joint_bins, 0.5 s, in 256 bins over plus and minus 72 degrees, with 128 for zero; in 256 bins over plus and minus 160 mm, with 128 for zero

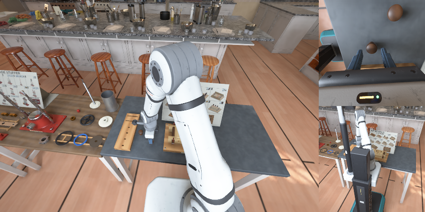R joints -35 33 127 0 20 -55, 397 239 859, 0 0 -100, 100 1 0, 46. Torso joints 531. Base. Camera 4 157 1563, 69 6 -72, 8 -100 0

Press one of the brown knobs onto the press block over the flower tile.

128 135 127 128 121 127 106 128 128 128 128
